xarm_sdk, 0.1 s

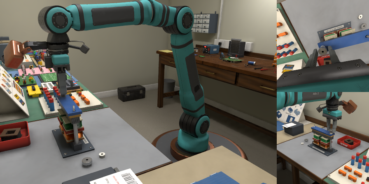R 794 -97 160, 0 0 -100, 33 94 0, 35. Base. Camera 1139 605 390, -68 -67 -31, -70 71 1
arm.set_servo_cartesian([794.2, -97.4, 160.1, -179.9, -0.2, 160.5])
arm.set_gripper_position(273)
base.move(0.0, 0.0, 0.0)

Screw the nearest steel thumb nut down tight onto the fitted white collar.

arm.set_servo_cartesian([793.9, -97.8, 159.8, -179.9, -0.2, 195.5])
